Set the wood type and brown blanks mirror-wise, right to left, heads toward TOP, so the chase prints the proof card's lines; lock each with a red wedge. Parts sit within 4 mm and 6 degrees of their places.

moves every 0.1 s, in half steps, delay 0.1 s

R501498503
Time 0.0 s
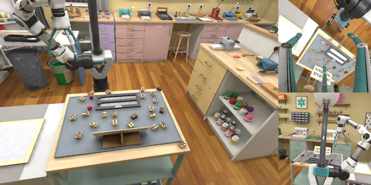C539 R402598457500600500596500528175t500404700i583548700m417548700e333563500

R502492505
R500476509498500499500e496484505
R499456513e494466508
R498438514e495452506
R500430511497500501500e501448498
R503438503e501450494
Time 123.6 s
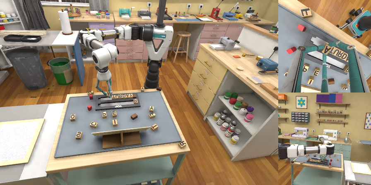C539 R455662446502599513598496517027t500493699i522512700m476513700e415595521

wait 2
R504508505498498501500
R505520506e496504506
R505526506498498501500
R506520504
R507512501
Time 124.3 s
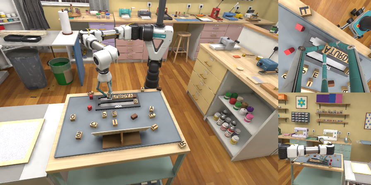C539 R455666446501599512598496518027t500493699i522512700m476513700e415595521

R508506498498500501500
R508506503491500500500
R506508508484500499500
R506510513480500496500t500502499i493498498m506499498
R505508511483500497500
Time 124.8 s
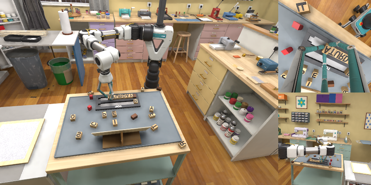C539 R456668447502600504598497518027t500493699i522512700m476513700e412597525

hold
R504500505496500500500
hold
hold
Rt500502500m507497499
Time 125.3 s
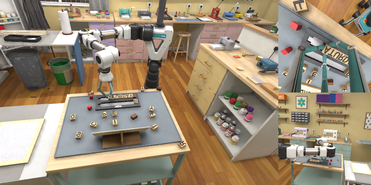C539 R457669447503600500598497518027t500492699i521511699m476514699e411597528

Ri495499499m506498499
Rt500501500i498500500m502499500
R503498501t500500499i501500500m500501500
R503496501t500499499i501501500m499501500
R503494501t500498500i502501500m498502500
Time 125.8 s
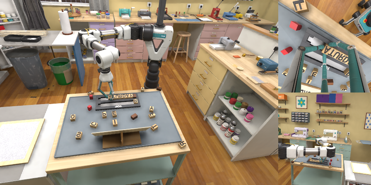C539 R457669447503600500598497518029t500491699i522511699m475514699e411597528

R501492502t500497500i502502500m498502500
R501486502t500492500i505503500m495503500
R502478504t500481500i509506500m491505500
R504470500t500476501i513508500m487507500
R507464488i508506500m491505500
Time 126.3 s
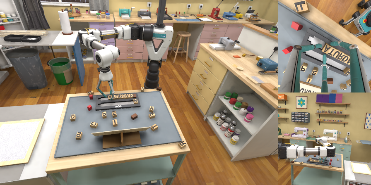C539 R457666447503600500598497518057t500472699i532518699m466520699e411596528

R511464468i503502500m497502500
R519470438500498500500i498499500m502499500
R528480409i497498500m503498500e549488421
R535488384499496503500i497498500m504498500
R539492368500494504500m504498500
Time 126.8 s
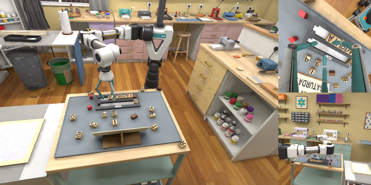C539 R461661432503600500598497520064t500464700i533519699m464520699e419594515

R541496363500492504500m504498500
R541498363497492504500
R538502371497492504500e623498400
R536506385497494504500e626498411
R529514411
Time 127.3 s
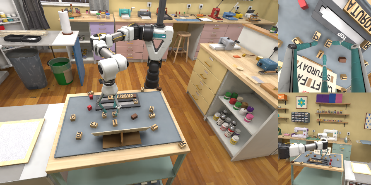C539 R469661402501600502597498525061t500464700i532518699m468519699e446593491

R520522440
R508518470
R501508488
hold
hold
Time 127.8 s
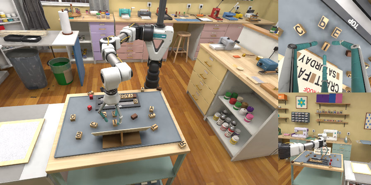C539 R472664394500600501597499526061t500464700i532518699m468519699e456594485

hold
R503518501t500503500i498499500m502499500
R501534497t500505500i496498500m504498500
R501536497t500505500m504498500
R500522500t500505500i496498500m504497500
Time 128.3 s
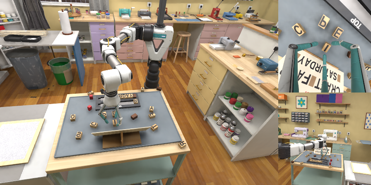C539 R471669393500600500597499526053t500468700i529517699m471517700e457597485

R502508504t500505500i496498500m504497500
Rt500505500i496498500m504497500
Rt500505500i496498500m505498500
Rt500505500i496498500m505498500
Rt500505500i496498500m505498500
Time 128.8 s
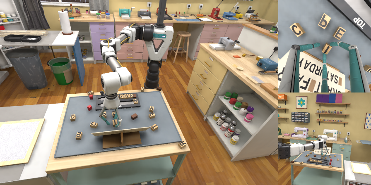C539 R471671393500600500597500526039t500476700i524514699m477513700e457598485

Rt500505500i501500500m501500500
Rt500505500i500501500
Rt500505500i500501500
Rt500505500
Rt500505500
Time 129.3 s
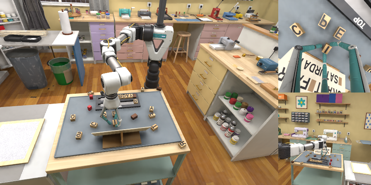C539 R471671393500600500597500526034t500484700i525514700m477513700e457598485

Rt500505500
Rt500505500
Rt500505500
Rt500505500
Rt500505500
